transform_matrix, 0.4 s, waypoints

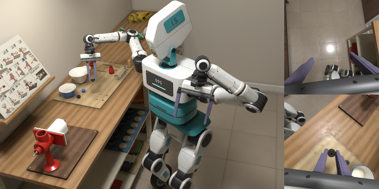R 240 -520 158, 29 33 -90, 85 -52 9, 27. L 298 344 323, 29 0 -96, 48 -86 15, 128. Base. Camera 1217 1077 1264, -54 -62 -56, -72 69 -7
right matrix: 0.436 0.851 0.292 0.240 0.790 -0.517 0.329 -0.520 0.431 0.087 -0.898 0.158; gripper: 0.027
left matrix: 0.825 0.483 0.294 0.298 0.505 -0.863 0.003 0.344 0.255 0.146 -0.956 0.323; gripper: 0.128
base: 0.000 0.000 0.000

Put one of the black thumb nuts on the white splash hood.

right matrix: 0.436 0.852 0.290 0.240 0.791 -0.517 0.328 -0.520 0.430 0.086 -0.899 0.158; gripper: 0.000
left matrix: 0.824 0.482 0.296 0.298 0.505 -0.863 0.002 0.344 0.257 0.148 -0.955 0.323
base: 0.017 -0.002 -0.194
